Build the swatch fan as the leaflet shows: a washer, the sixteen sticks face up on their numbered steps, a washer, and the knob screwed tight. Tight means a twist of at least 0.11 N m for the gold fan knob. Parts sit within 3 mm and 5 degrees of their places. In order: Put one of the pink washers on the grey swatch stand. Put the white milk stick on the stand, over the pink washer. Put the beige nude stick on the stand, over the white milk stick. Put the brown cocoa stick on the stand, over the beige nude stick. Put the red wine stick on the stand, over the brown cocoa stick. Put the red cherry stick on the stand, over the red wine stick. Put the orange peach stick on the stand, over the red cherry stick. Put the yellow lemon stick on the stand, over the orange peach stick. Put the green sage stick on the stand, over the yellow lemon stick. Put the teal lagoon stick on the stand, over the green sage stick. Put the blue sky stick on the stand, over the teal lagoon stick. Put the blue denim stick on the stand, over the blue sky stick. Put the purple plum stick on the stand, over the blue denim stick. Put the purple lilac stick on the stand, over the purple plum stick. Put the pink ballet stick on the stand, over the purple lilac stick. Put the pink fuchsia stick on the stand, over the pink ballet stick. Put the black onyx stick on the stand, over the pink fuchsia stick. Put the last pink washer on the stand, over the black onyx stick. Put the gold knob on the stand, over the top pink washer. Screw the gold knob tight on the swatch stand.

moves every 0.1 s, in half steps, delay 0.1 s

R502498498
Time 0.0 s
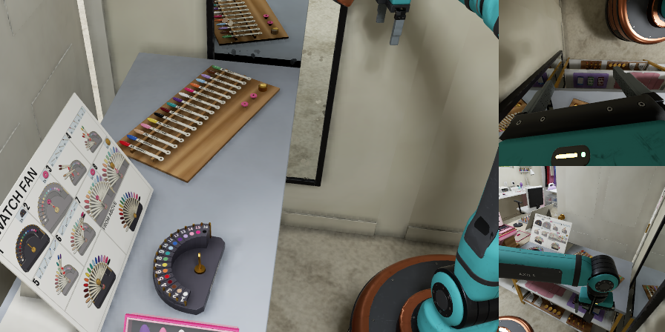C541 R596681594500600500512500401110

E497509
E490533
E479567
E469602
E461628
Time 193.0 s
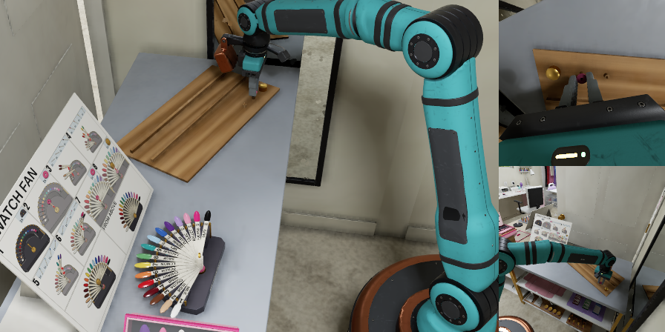C541 R511732599500600500478500402018

R487428405
R479460373
R477480353
R473492346
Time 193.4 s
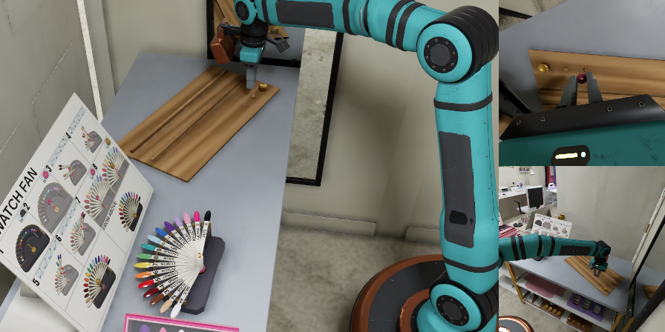C541 R508719583500600501478501402018

R475496344
R474496342
R474498342
R472498342
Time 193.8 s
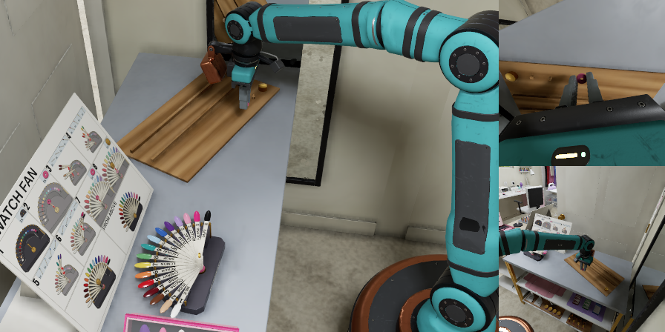C541 R504719560500600501478501402018

R472498342
R472496342
R474498340
R474498342
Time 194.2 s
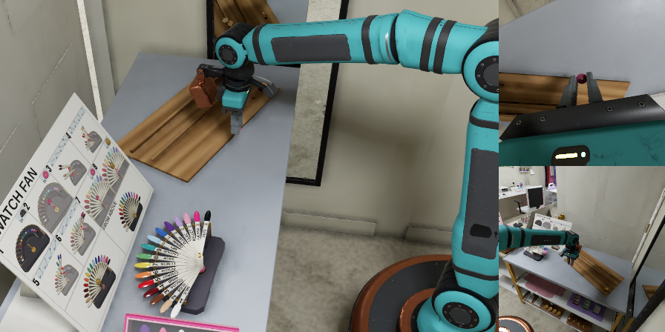C541 R499719534500600501478501402018

R474498342
R472498342
R472498340
R472498340
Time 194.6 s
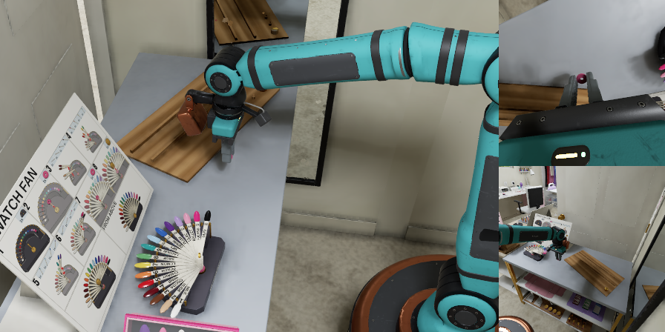C541 R494719507500600501478501402018

R472498340
R472496342
R472498342
R472498342
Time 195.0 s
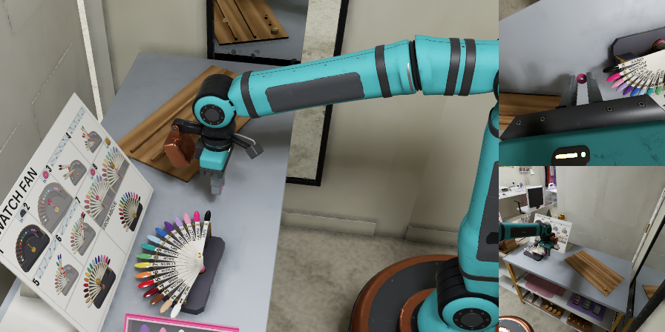C541 R489719480500600501478501402018

R473498344
R476498358
R478500378
R484504409
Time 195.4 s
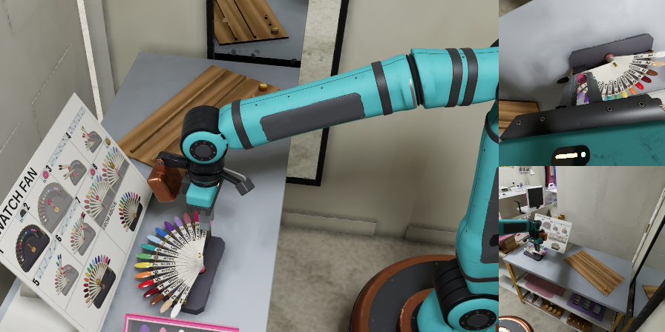C541 R485719455500600501478501402018

R488508437
R494512464
R498512482
hold
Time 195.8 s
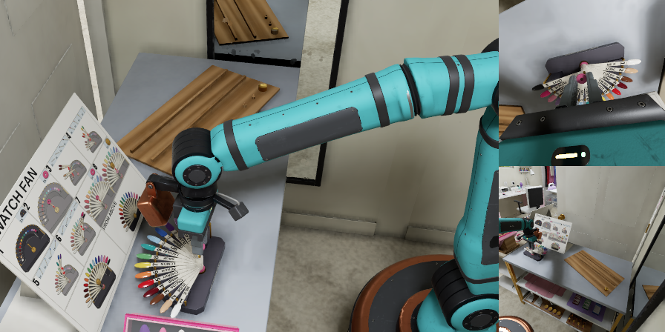C541 R482721442500600501478501402018

hold
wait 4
R500500502
hold
hold
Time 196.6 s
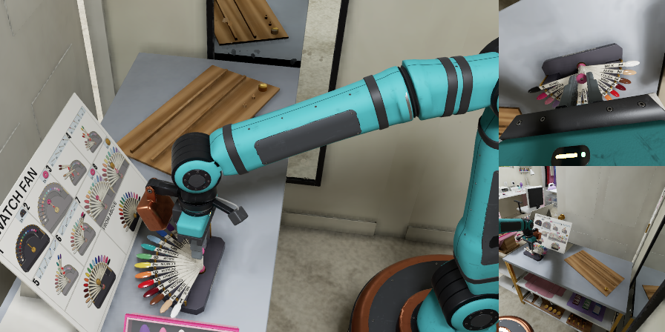C541 R482722441500600500478500402018

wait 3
R502500500
R502504500
R502508500
R502510500
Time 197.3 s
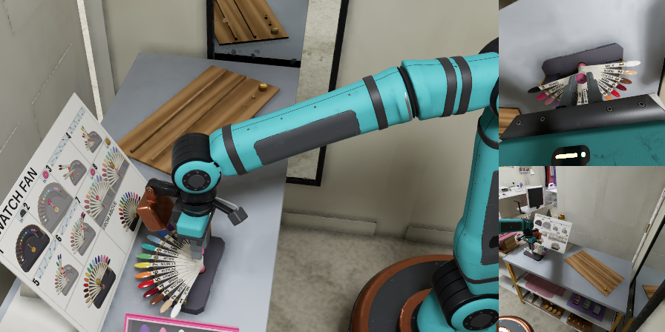C541 R482722441500600500478500402018

R502510502
R502514502
R502514502
R502512500
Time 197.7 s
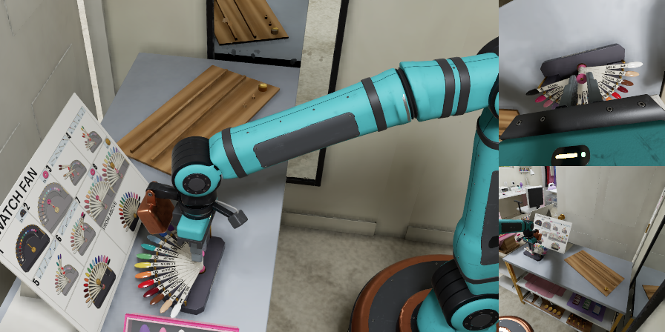C541 R482724441500600500478500402018

hold
hold
hold
R502498500500500500510
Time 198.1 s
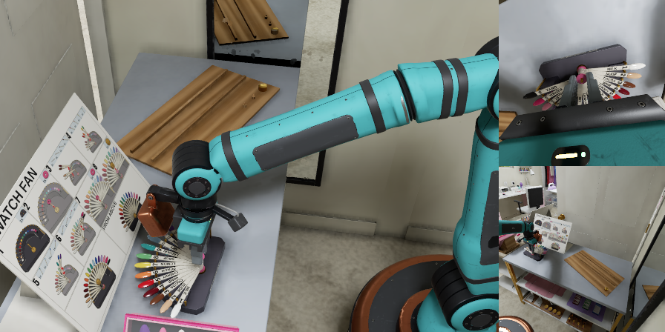C541 R482726441500600500478500402018

R500498500500500500509
hold
hold
R502494500
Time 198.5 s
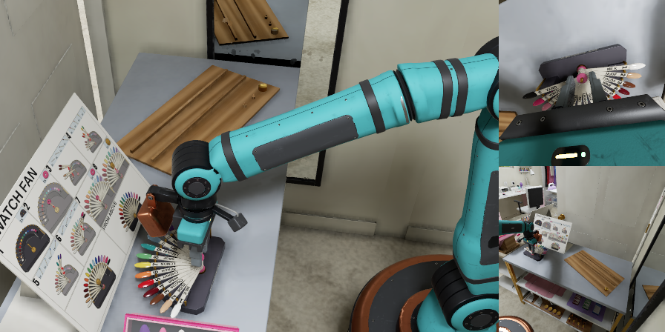C541 R482726441500600500478500402027

R502482502
R503468503
R507458521500498500500
R512458544500498500507
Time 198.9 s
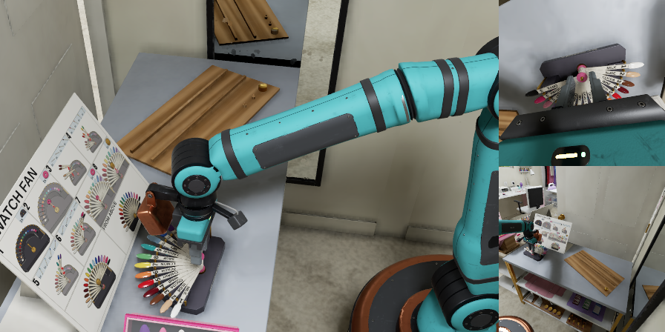C541 R482724441500600500478500402027

R518468582500494500500
R525482615500490500500
R529492637500484500500
R533498646500476500500
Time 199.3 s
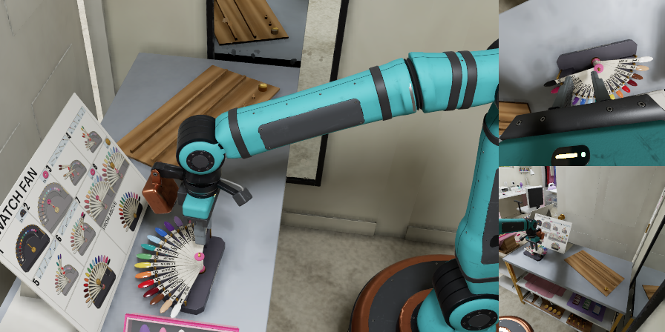C541 R485719455500600500482500402034

R534498650500468500500
R535498651502462500500
R533498652502456500500
R534498651502454500500
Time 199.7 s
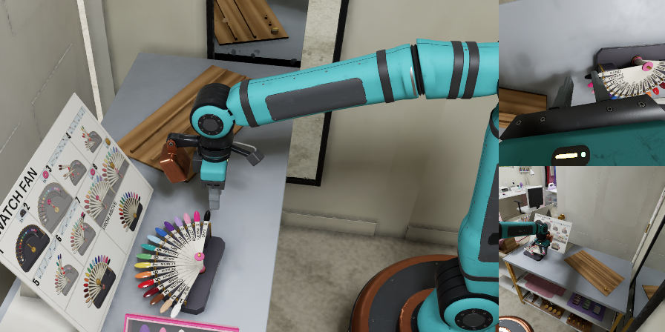C541 R490719477500600499497499400034

R533498651502450500500
R535498650502450500500
R534498652502450500500
R534498651502450500500
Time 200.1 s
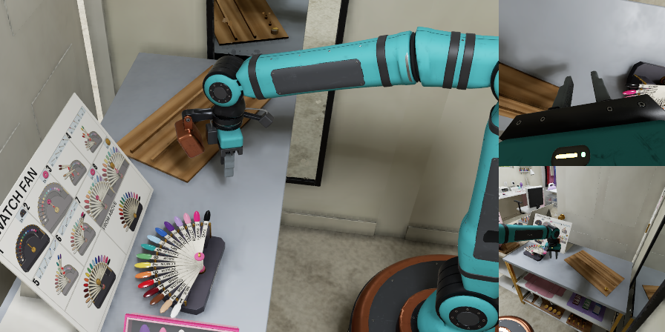C541 R495719503500600499525499403034

R534498651503450499500
R533498650503450499500
R533498651503450499500
R533498651503450499500
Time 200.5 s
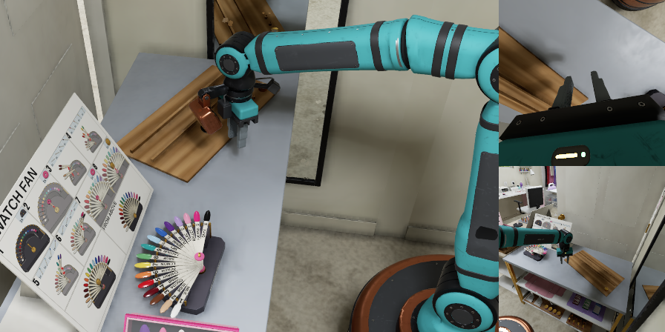C541 R500719528500600499552499414034

R533498651503450500500
R535498650503450500500
R534496651503450500500
R534498650503450500500
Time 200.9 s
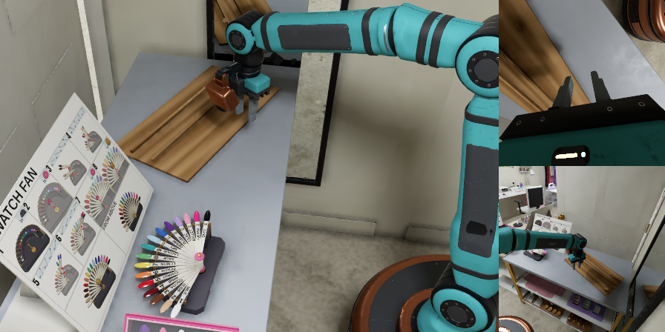C541 R506719554500600499574500433034

R532498651502452499500
R532498652502456499500
R532498652502462499500
R534498651502468499500
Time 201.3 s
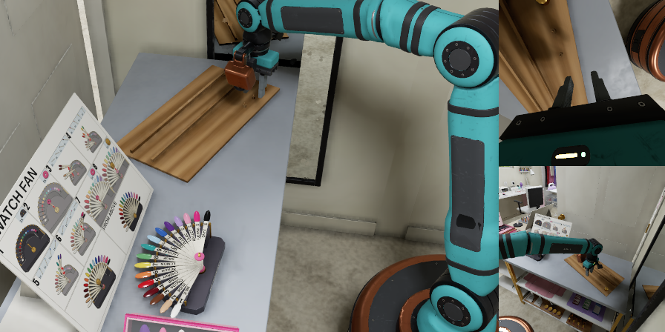C541 R511719579500600499590500456034

R532502643502476499500
R529508630502484499500
R521526596502490499500
R514540560
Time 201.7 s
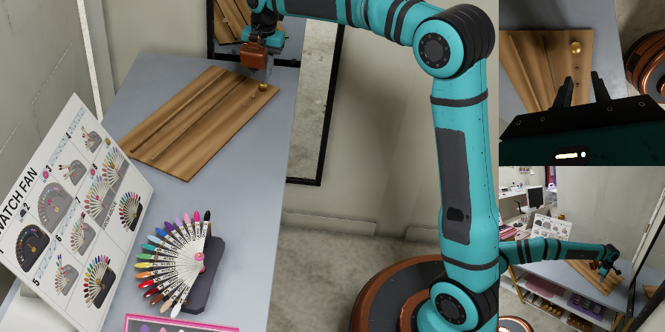C541 R516719604500600499596500471034

R508546527
R503540510
R501524502
hold
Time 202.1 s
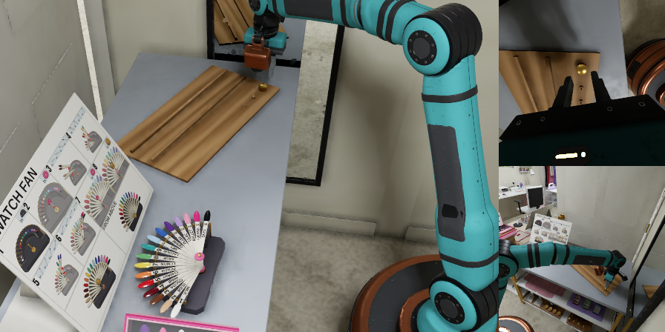C541 R518727612500600500596500473034

hold
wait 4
R503496497
hold
hold
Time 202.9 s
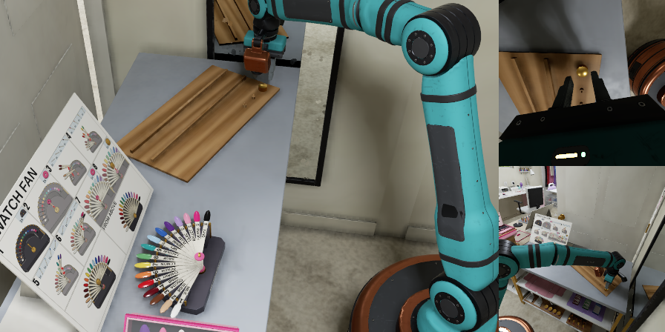C541 R518728612500600500596500473034

R501508498
R501522498
R501538496
R501546498500498500500
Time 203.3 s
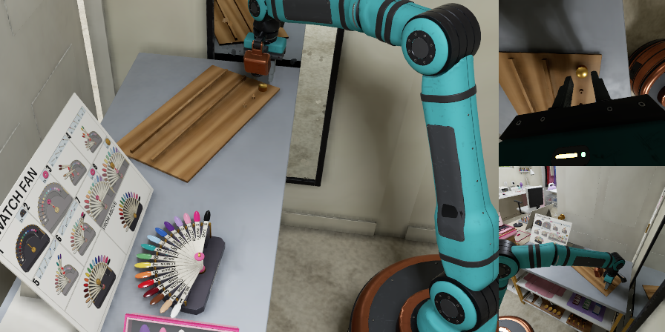C541 R518730611500600500596500473034

R501540498
R502530499
hold
R501502498501500502466
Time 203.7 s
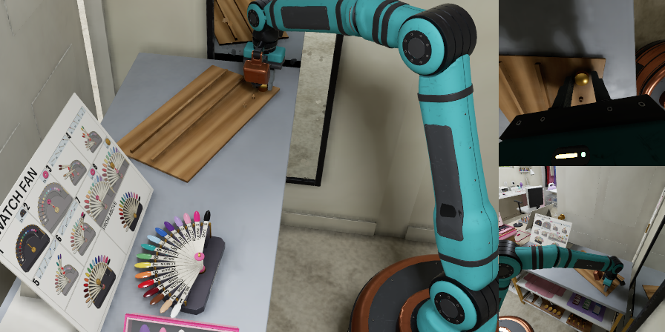C541 R518737611500600500596500474034

R501498498
hold
hold
R502494499
R502482499
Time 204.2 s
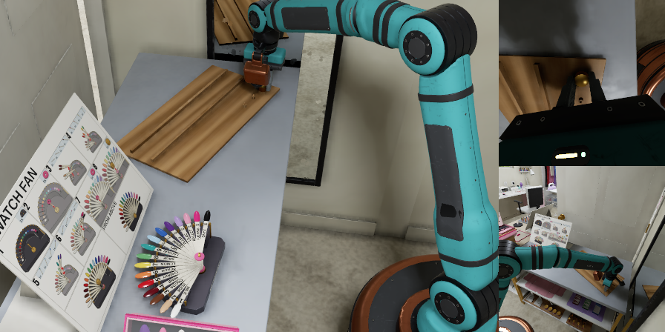C541 R518738611500600500596500474025

R501462498
R502428491
R499402480500496500500
R493400450500492500500
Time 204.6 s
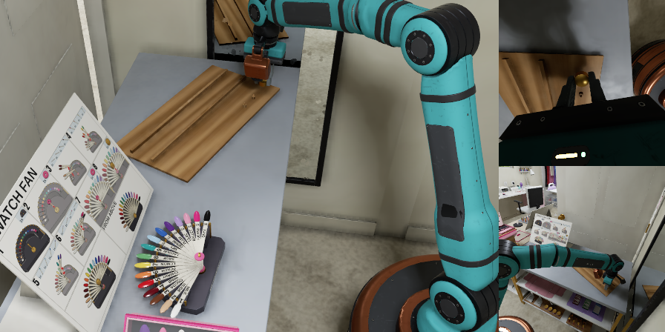C541 R518729610500600500597500474025

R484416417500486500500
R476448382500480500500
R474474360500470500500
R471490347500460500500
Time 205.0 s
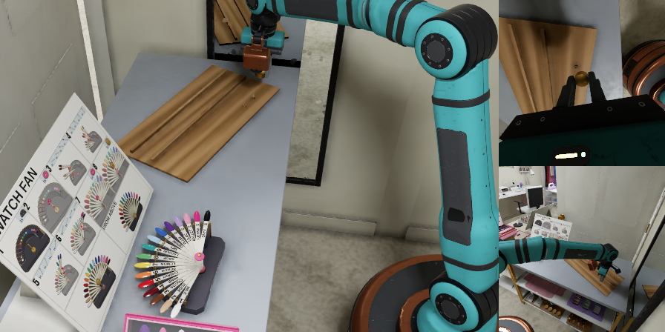C541 R515718597500600501598500482025

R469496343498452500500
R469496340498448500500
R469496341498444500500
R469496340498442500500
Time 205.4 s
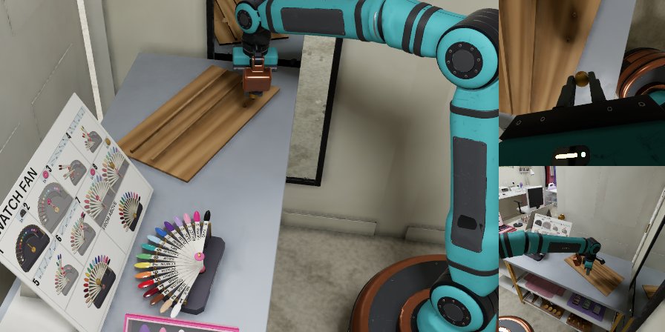C541 R509718571500600501600500510025

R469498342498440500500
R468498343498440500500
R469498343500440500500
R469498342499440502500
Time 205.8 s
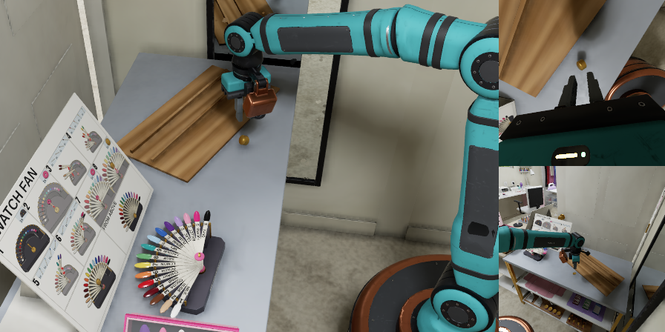C541 R504718544500600501590499543009

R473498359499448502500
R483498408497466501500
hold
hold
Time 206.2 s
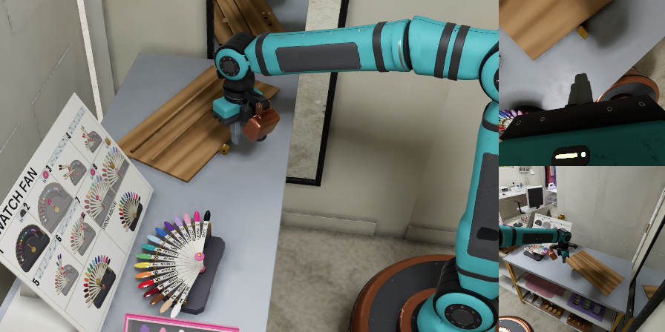C541 R500718523500600501575500566000

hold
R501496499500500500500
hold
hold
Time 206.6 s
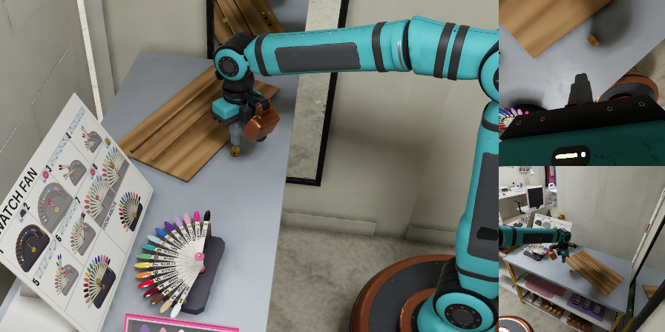C541 R499718523500600500575500566000

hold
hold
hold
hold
